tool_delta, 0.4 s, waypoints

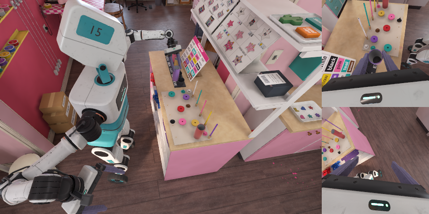R -157 687 121, 44 89 15, -41 34 -85, 128. L 162 825 1013, 29 82 -50, -86 0 -51, 52. Base. Camera 1878, 3 80 60, 100 -4 0

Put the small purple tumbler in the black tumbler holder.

R500500500 L449440452503499497490 B500500500
